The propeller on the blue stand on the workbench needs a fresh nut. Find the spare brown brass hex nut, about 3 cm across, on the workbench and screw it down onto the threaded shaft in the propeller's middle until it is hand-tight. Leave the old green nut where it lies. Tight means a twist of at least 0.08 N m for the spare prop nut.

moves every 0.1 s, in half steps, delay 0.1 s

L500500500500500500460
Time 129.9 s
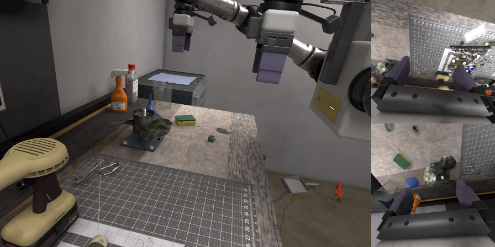C523 R501523457500600500479500402094e569491499 L543523359500600500480501402094e602478302

L498506495500500500460
L493518485500498500460
L490532470500496500500
L485544460500494500460
L480554450500494500461
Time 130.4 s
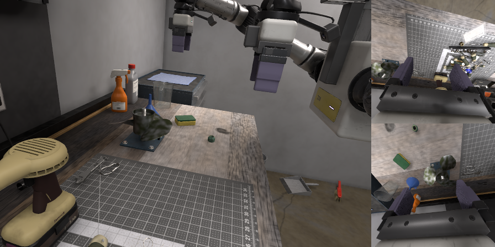C523 R501523457500600500479500402094e569491499 L542527356500600501481501402081e602481300

L478564440500494500500
L475570435500492500500
L475570435500492500500
L475570435499492502500
L476572433497492501500
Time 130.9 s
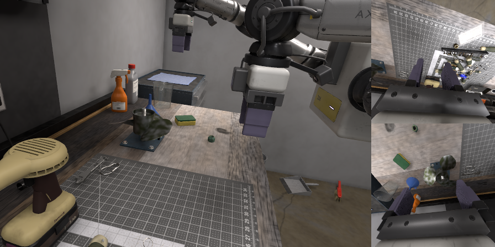C523 R501523457500600500479500402094e569491499 L536545339501600501488501401042e602497292

L476572433498492499500
L475570435500492500500
L475572435500492500500
L475572435499492502500
L475574435497492501500
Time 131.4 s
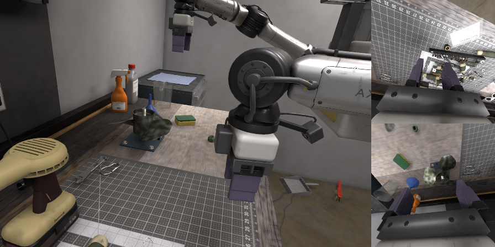C523 R501523457500600500479500402094e569491499 L529565321501600501496501400042e603514287

L476574440500492500500e497536497
L479582447500492500500e489512502
L481586454499494502500e480488507
L487584467e478488509
L492574482500498500500
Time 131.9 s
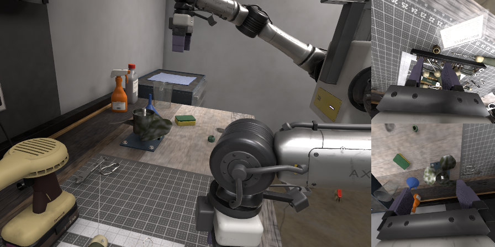C523 R501523457500600500479500402094e569491499 L524587307500600501502501400042e601521286

L496562494
L496548499
L498528499
L500510500
hold
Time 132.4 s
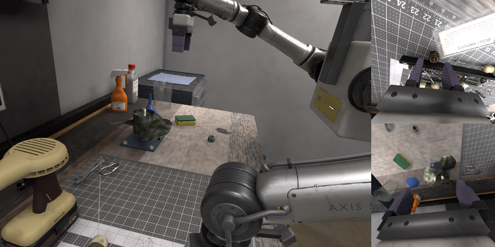C523 R501523457500600500479500402094e569491499 L523600305501600501503501400042e595519288

hold
L498516499500502500500
L496532499
L497542497500502500500
L498542499
L500536500
